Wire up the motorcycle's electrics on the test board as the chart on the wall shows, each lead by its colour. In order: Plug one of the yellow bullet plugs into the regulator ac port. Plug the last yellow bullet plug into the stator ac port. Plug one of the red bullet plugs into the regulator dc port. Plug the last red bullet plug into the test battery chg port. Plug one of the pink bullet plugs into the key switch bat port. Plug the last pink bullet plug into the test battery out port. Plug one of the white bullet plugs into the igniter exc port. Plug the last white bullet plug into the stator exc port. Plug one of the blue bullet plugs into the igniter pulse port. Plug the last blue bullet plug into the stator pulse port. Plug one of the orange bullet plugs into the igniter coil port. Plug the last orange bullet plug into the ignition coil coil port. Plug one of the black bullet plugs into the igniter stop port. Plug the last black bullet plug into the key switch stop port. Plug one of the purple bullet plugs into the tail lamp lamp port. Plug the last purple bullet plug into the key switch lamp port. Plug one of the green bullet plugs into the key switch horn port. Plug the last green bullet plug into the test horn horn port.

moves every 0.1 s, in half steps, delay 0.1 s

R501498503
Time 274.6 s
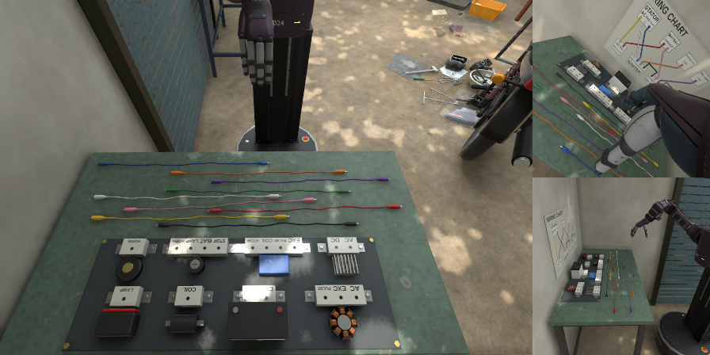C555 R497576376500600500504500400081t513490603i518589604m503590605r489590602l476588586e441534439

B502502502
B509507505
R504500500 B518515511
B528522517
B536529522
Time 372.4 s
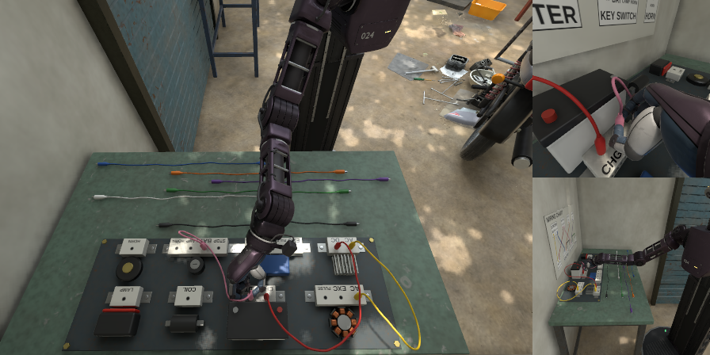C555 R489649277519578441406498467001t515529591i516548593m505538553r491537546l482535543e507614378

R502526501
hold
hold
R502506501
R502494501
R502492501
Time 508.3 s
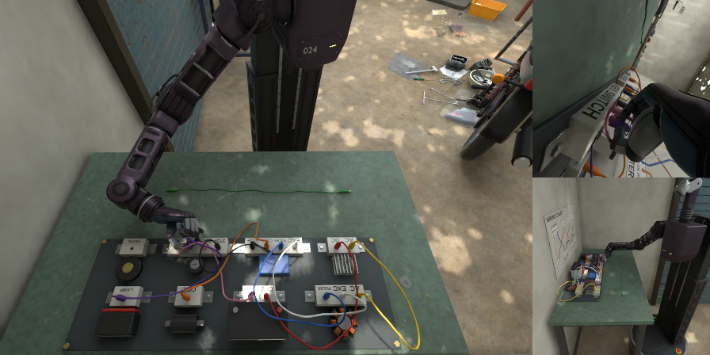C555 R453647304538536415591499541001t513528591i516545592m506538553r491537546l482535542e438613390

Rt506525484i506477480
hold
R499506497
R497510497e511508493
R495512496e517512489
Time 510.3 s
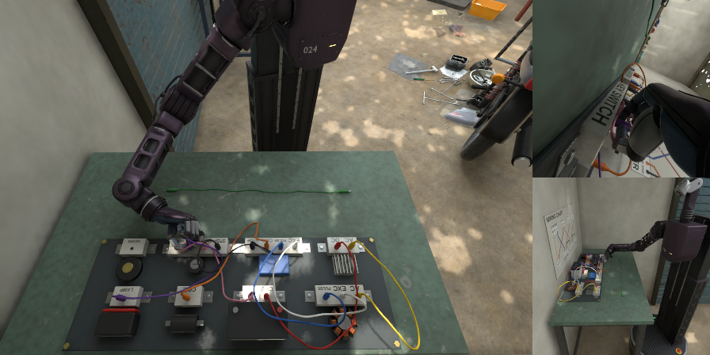C555 R453649303532536412594498534000t511530590i515546593m506538553r491537546l482535542e439616392

R499508497
R499504497
hold
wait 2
R499510497t505521487i505478482m500499501r500499501l500500501
R499512497502500501500t504511494i503489491m500499504
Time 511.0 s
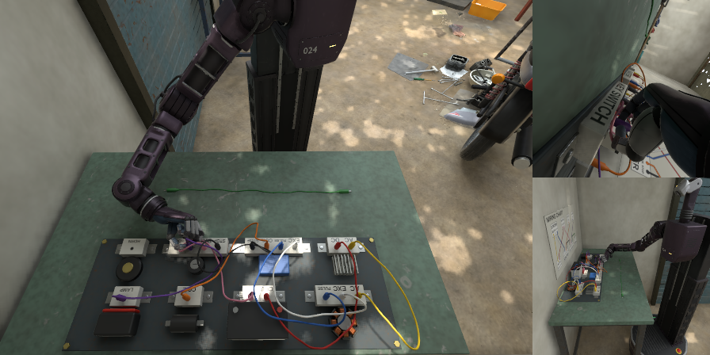C555 R453649303532536412594498534000t512529590i515546593m506538553r491537546l482535542e439616392

Rt503499500i500504498m499499506r500497505l501498504
R498510499t503494501i499509499m499498507r500498508l501498506
R496504511t503493502i499509500m500500503
R492488527500502500500t502494501i499507500m500500502
R486470548502516501500t502495500i500503500m500500502l500500501
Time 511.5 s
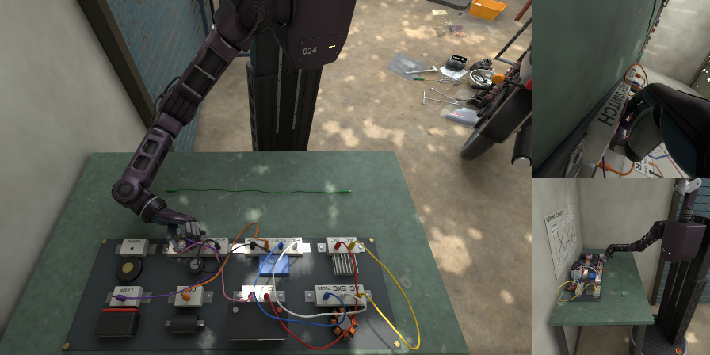C555 R452650304532537413594498533006t514526590i515554591m505536560r491533554l482533548e439616393

R480454561505532498500t502497500i500499500m500500503r500500501l500500501
R480446561508554496500t501499500
R481444551509570493500t499501500
R485454541509574493500t499502500e490474614
R484464537508570495500t499502500
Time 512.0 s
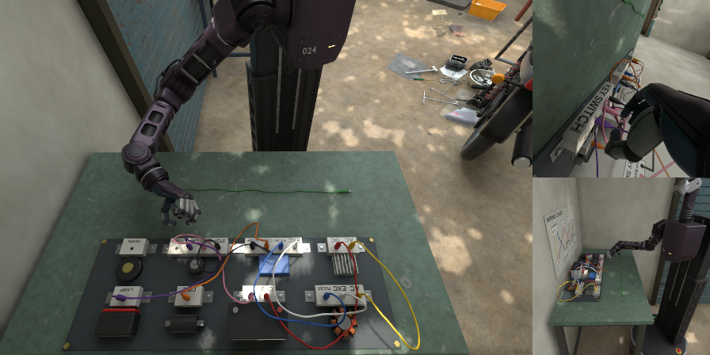C555 R447642315509541409600496508012t516522591i514555592m505536562r491534556l482533550e435615418

R486476533506562496500e471446566
R489484530504554495500e502486552
R492488527503548493500e555548542
R491492524504546495500
R486500531508556496500
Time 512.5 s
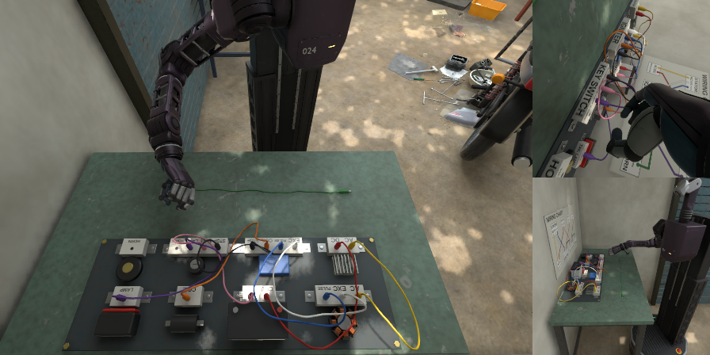C555 R441635325461548421588492452010t515524591i514555592m505537562r491534556l482533550e435611435

R479508539510570495500
R474516546514582492500e649590483
R473520550514586492500e618560476
R470522551513584494500e584538474
R470522553513582494500e560526471
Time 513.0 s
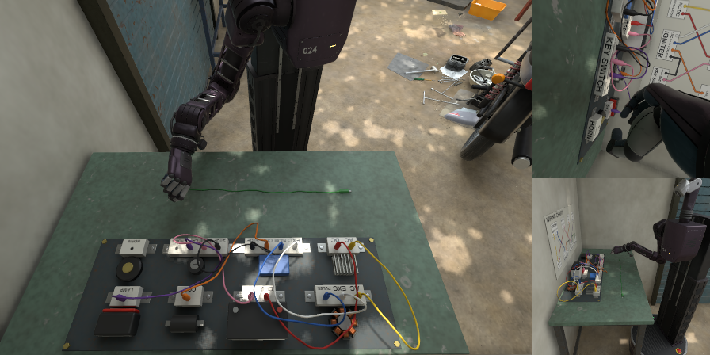C555 R434637336429557459547494412010t515524591i514555592m505537562r491534556l482533550e467633435

R474520548510568495500e534514477
R482516538508548496500e512506485
R490510522506526500500e498502493
R497504509504512501500
hold
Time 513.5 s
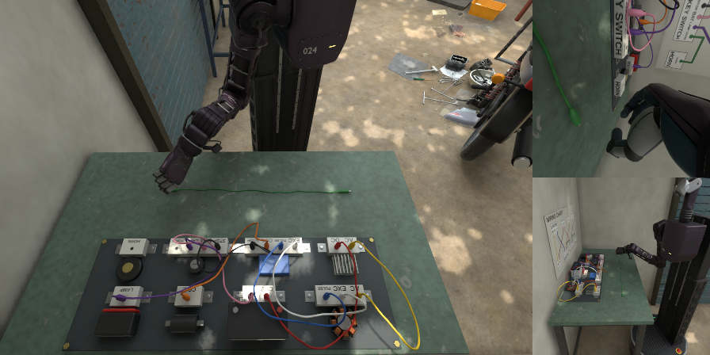C555 R428642347421561501499500400010t515524591i514555592m505537562r491534556l482533550e475636431

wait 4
R501500498
hold
hold
hold
R503512503498498499500e486492516
R504528508499496497500e473484533
